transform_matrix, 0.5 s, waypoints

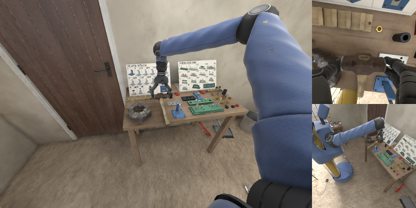R 838 -238 897, -4 1 -100, -1 -100 -1, 110, tips 0 -68 177, 15 64 179, -15 64 179. Base. Head -14 38. Camera 142 -26 1383, 76 -19 -62, -24 -97 0
matrix: 0.999 -0.013 -0.040 0.838 -0.012 -1.000 0.014 -0.238 -0.041 -0.014 -0.999 0.897; gripper: 0.110; thumb: 0.000 -0.068 0.177; index: 0.015 0.064 0.179; middle: -0.015 0.064 0.179
base: 0.000 0.000 0.000
head: -0.243 0.663

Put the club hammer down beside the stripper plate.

matrix: 0.980 -0.015 -0.196 0.886 -0.013 -1.000 0.014 -0.242 -0.196 -0.011 -0.981 0.865; gripper: 0.095; thumb: 0.000 -0.038 0.176; index: 0.015 0.040 0.178; middle: -0.015 0.040 0.178
